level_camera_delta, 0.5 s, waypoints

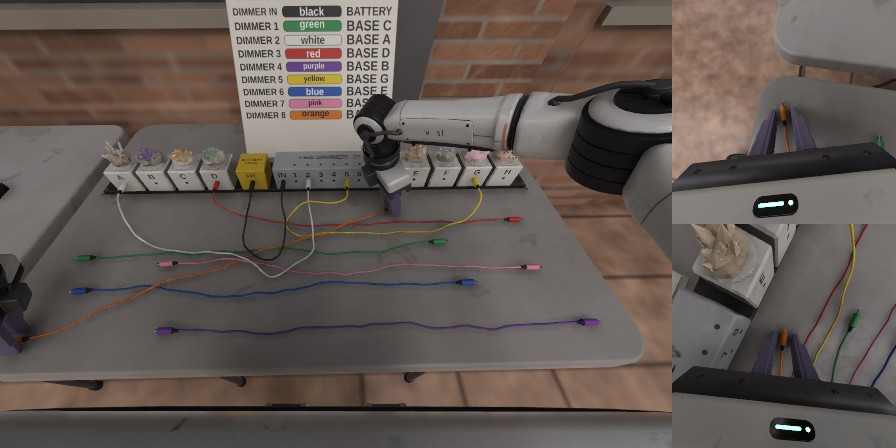R 139 489 429, 28 96 10, 34 0 -94, 26. L -566 488 119, -42 90 -15, -33 1 94, 26. Base. Head 0 53. Camera 504, 0 79 61, 100 0 0

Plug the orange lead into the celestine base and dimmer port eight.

R500501500500500500474 L500501500500499500474 B500500500 E501500
